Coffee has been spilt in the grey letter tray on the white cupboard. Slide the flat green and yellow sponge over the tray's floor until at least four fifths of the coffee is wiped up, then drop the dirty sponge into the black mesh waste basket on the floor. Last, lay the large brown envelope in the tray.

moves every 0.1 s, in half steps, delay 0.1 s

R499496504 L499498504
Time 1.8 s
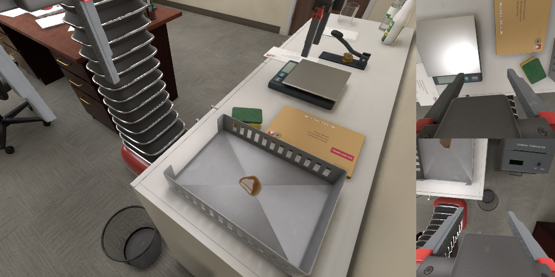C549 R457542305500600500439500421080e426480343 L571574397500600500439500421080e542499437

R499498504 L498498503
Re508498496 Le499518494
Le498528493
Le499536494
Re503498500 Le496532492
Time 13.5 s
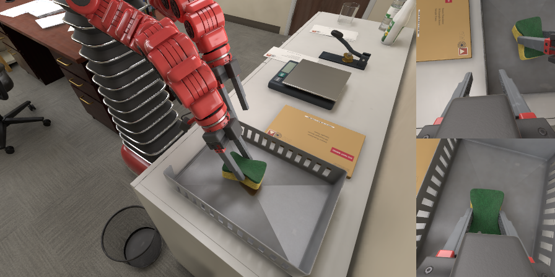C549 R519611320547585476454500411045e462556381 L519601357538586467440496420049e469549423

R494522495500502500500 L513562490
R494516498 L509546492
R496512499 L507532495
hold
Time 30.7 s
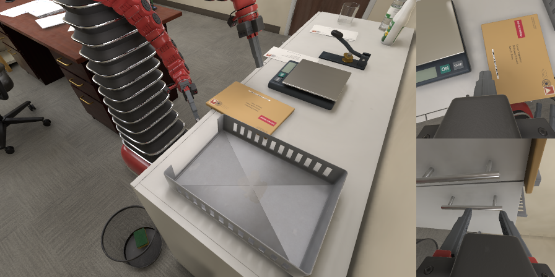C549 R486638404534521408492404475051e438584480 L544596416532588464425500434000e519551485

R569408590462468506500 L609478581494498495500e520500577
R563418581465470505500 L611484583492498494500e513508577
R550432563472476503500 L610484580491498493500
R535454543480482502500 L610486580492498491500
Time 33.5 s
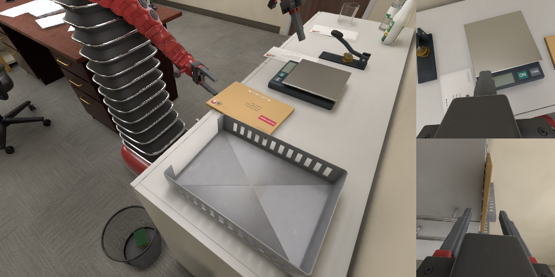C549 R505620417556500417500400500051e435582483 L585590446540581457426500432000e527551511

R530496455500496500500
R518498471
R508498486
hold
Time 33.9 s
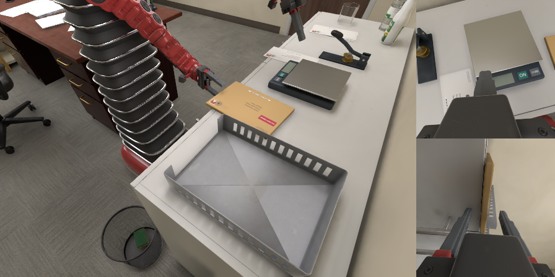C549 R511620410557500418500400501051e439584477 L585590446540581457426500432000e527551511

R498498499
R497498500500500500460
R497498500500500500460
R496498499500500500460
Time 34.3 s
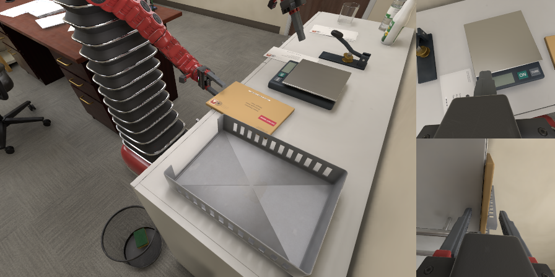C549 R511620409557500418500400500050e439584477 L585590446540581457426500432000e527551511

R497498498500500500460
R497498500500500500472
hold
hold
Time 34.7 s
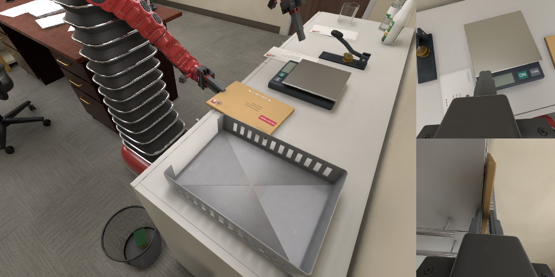C549 R511620409557500418500400500012e439584477 L585590446540581457426500432000e527551511

hold
R496498499
R492498504
R484498510
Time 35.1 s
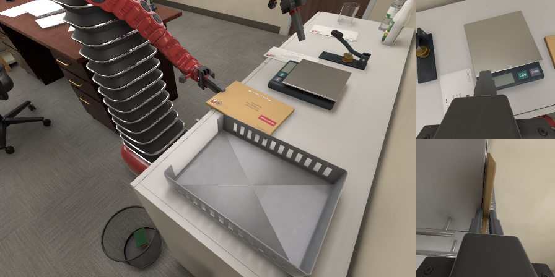C549 R511620409557500418500400500011e439584477 L585590446540581457426500432000e527551511

R472498519
R466498524
R469498524
R476496517500500500519
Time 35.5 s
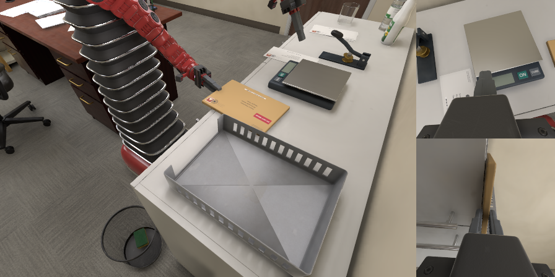C549 R507620412557500418500400500011e436583479 L585590446540581457426500432000e527551511

hold
hold
hold
hold
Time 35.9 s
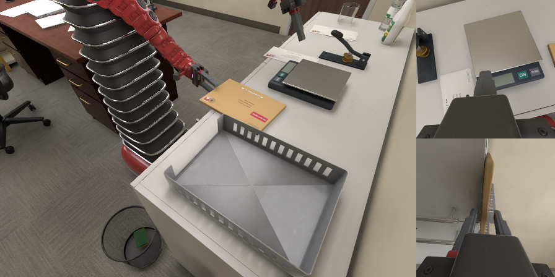C549 R505620414557500418500400500030e434583481 L585590446540581457426500432000e527551511

hold
R501500496
R504498488
R509498476
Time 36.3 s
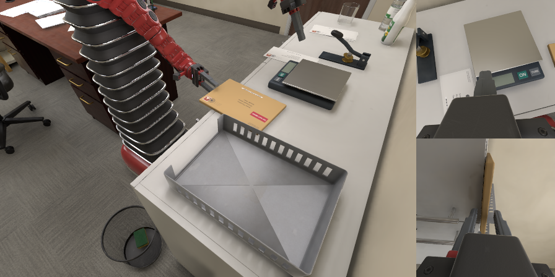C549 R505620414557500418500400500030e434583481 L585590446540581457426500432000e527551511

R512498469
R514498470
R510498477501498498500
R506498487
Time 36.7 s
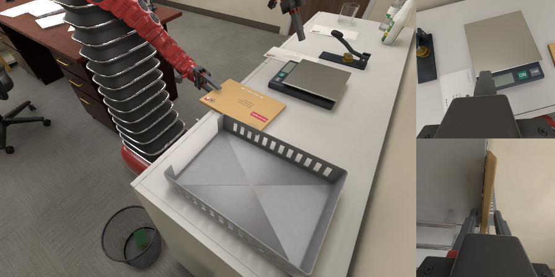C549 R508620409557500418500400500030e436584478 L585590446540581457426500432000e527551511

R499498494
hold
R497498500500500500470
R497498500
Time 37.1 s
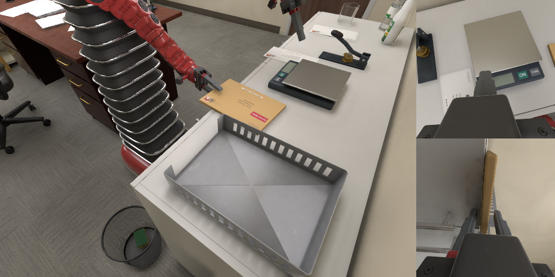C549 R508620408558500418500400500030e437584477 L585590446540581457426500432000e527551511

hold
hold
R497494500
R498486499
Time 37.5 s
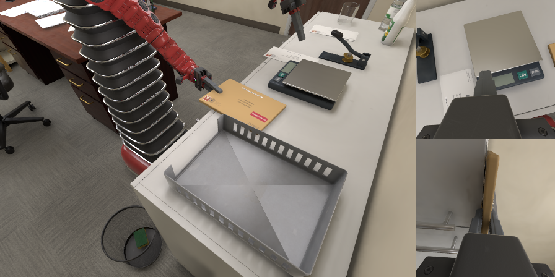C549 R508620408558500418500400500012e437584477 L585590446540581457426500432000e527551511

R501474498
R507454491
R514434483
R523418467
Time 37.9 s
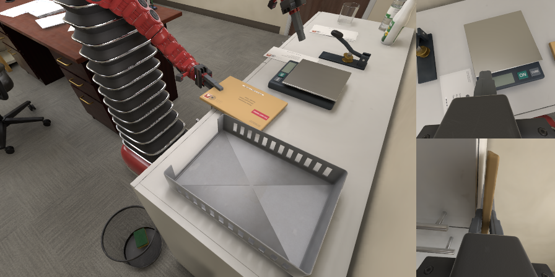C549 R509616407558501419501400499012e437581479 L585590446540581457426500432000e527551511

R533412455
R539414447
R542418444
R535434453
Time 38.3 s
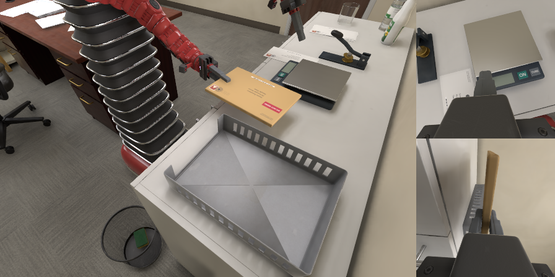C549 R515602400558502419501400499012e441573478 L585590446540581457426500432000e527551511

R526452467e517490478
R512474482
R503486492
hold
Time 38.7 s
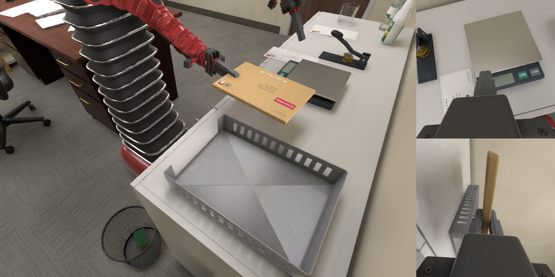C549 R520595394558501418501400499012e444569474 L585590446540581457426500432000e527551511

hold
R493496487
R488494467e489520481
R481494437500498500500e480534464
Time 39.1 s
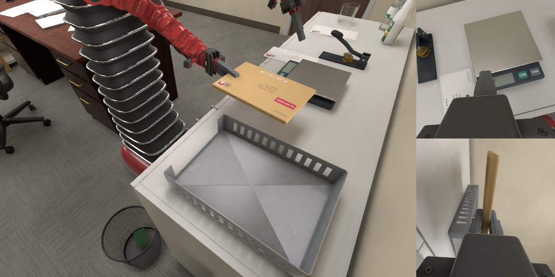C549 R520595393558501418501400500012e444570474 L585590446540581457426500432000e527551511

R477492413500494500500
R471490392500494500500
R468490383500494500500
R465488377500496500500
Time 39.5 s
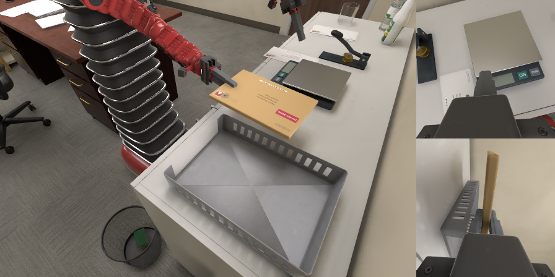C549 R516594378561502421502400499012e440576466 L585590446540581457426500432000e527551511

R463490376502496501500 L497498500
R463490376502496501500
R464488375502496501500
R467494374502498501500
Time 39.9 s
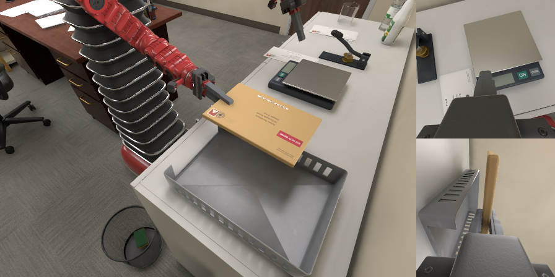C549 R512593357564504423504400498012e436585450 L585590446540581457426500432000e527551511

R470504377503498502500
R472512381505500504500
R479520389505500507500
R484534411507502508500
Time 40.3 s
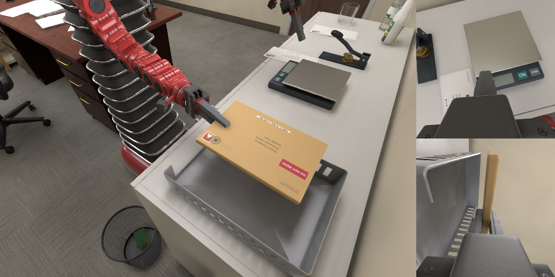C549 R508594337566507425506400496012e431592428 L585590446540581457426500432000e527551511

R491546434507502508500
R496556461507502508500
R499562482507500508500
R502550491505500507500
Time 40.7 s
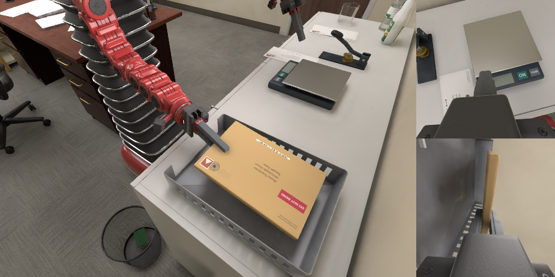C549 R507602326564513425510401492012e430593415 L585590446540581457426500432000e527551511

R502536497503500505500
R500520500
R497508500
hold
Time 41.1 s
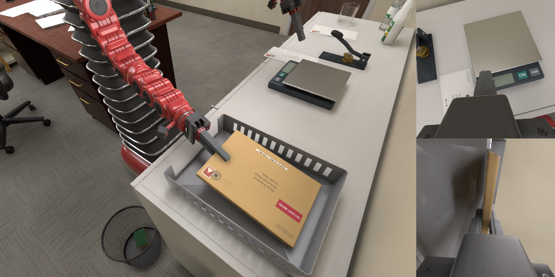C549 R508609325564517425514402490012e431594414 L585590446540581457426500432000e527551511

hold
hold
hold
hold
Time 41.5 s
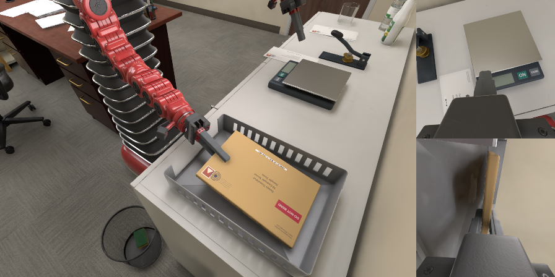C549 R507609325564517425514402490012e431594414 L585590446540581457426500432000e527551511

R499494502
hold
hold
hold
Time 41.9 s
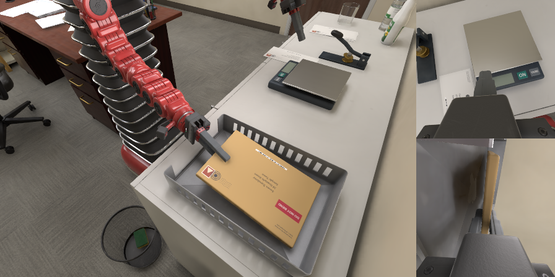C549 R508609325564517425514402490012e431594414 L585590446540581457426500432000e527551511

hold
R497498500500500500512
hold
hold
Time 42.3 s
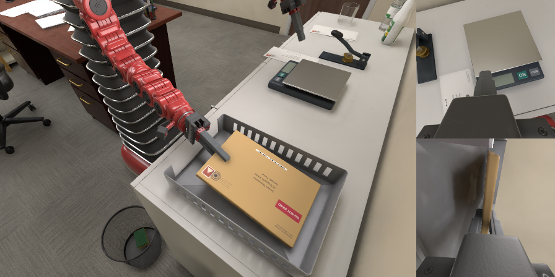C549 R507609325564517425514402489012e431594414 L585590446540581457426500432000e527551511

R499498502
hold
hold
R497498500502500501503
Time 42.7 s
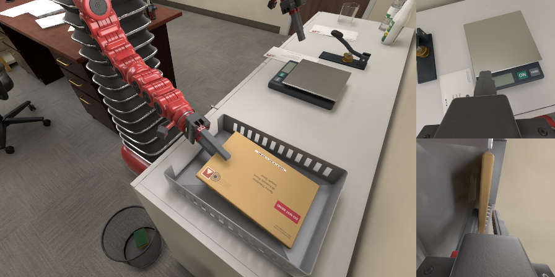C549 R508609325564517425514402490024e431594414 L585590446540581457426500432000e527551511

R496498502505500507500
R495502503512500514508
R492506507520500523500
R491506508525500530508e515474484
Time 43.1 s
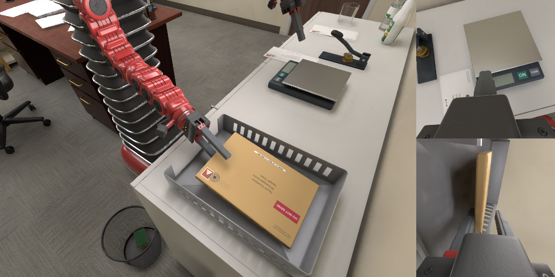C549 R507609325563523426519403486035e431593413 L585590446540581457426500432000e527551511

R488504508528500535500e523468477
R484506510527500537506e527468476
R479504514525500533500
R473504522520500526500
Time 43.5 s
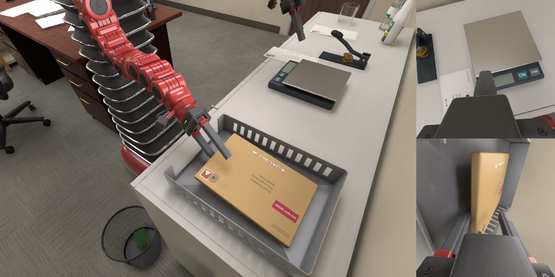C549 R505611326556546431537412472049e433588410 L585590446540581457426500432000e527551511

R466500527513500516500
R454490535
R444474542
R434450547
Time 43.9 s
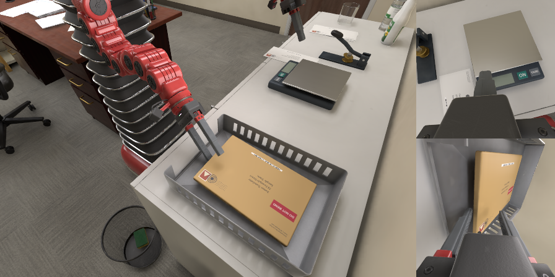C549 R499611331552556435545418465049e432586410 L585590446540581457426500432000e527551511

R429432554e453484540
R432430551
R446438539
R464462525
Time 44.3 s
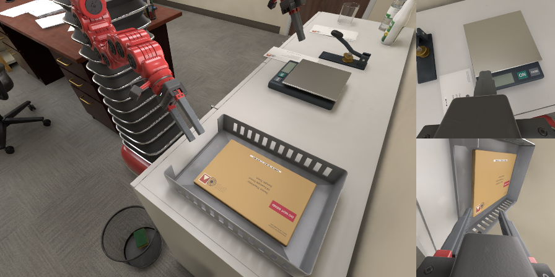C549 R488600340551556435545418465049e423584417 L585590446540581457426500432000e527551511

R484480510
hold
hold
R497498500
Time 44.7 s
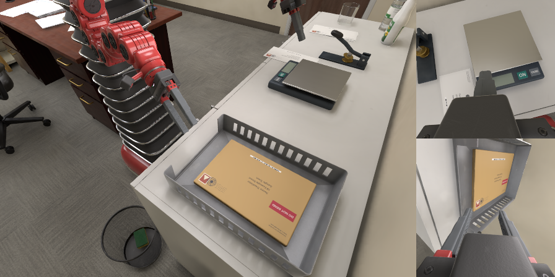C549 R485597342552556435545418465049e420582419 L585590446540581457426500432000e527551511

hold
hold
hold
hold
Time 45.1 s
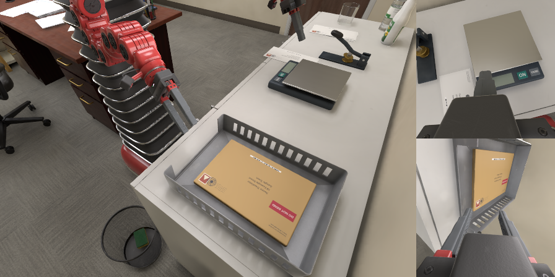C549 R485596342552556435545418465049e420582419 L585590446540581457426500432000e527551511

hold
hold
hold
hold
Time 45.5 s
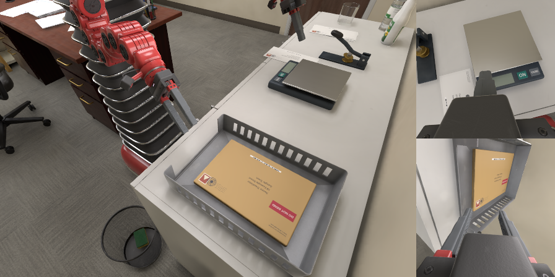C549 R485597342551556435545418465049e420582419 L585590446540581457426500432000e527551511

hold
hold
hold
hold
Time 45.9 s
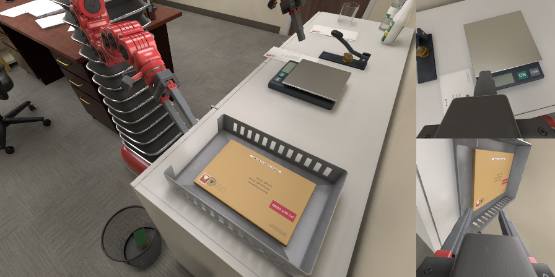C549 R485597342551556435545418465049e420582419 L585590446540581457426500432000e527551511

hold
hold
hold
hold
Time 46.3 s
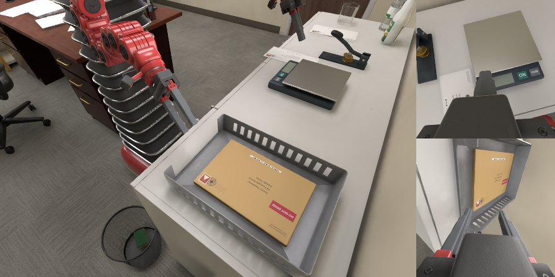C549 R485597342551556435545418465049e420582419 L585590446540581457426500432000e527551511

done
